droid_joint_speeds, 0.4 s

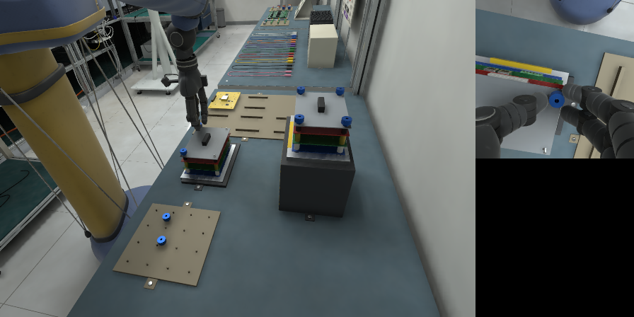R joints 72 55 -103 129 -75 -25 82, 483 -273 109, 0 0 -100, 18 98 0, 16, tips 0 -20 177, 15 18 178, -15 18 178. Torso joints 894. Base. Camera 570 -1029 538, 3 78 -62, 99 -10 -7

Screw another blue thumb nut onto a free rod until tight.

[0.03, 0.00, -0.04, -0.02, 0.05, 0.03, -1.82, 0.90, 0.000, 0.000, 0.000, 0.000, 0.000, 0.000, 0.000, 0.000, 0.000, 0.003, 0.000, 0.000, 0.000]
